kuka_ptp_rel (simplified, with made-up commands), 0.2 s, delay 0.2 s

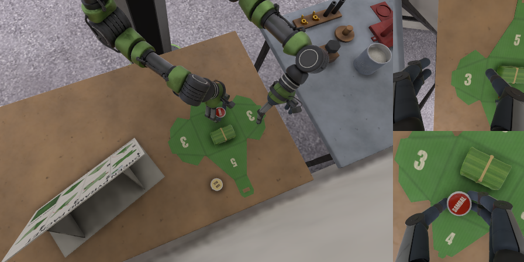R joints -13 4 91 41 -81 80, 533 -41 806, 31 9 -95, 26 -97 0, 31, tips 0 -24 145, 12 24 146, -12 24 146. L joints -5 28 69 42 -90 77, 671 89 865, 26 -7 -96, -26 -96 0, 104, tips 0 61 145, 12 -60 146, -12 -60 147. Torso joints 653. Base. Camera 733 -329 1655, -22 19 -96, 61 79 2

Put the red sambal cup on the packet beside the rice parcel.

R: PTP_REL {A1 -0.06, A2 0.04, A3 -0.36, A4 0.03, A5 0.28, A6 -0.17}
R: GRIP(16.8)
L: PTP_REL {A1 0.05, A2 0.01, A3 0.00, A4 0.01, A5 -0.04, A6 -0.04}
L: GRIP(104.8)
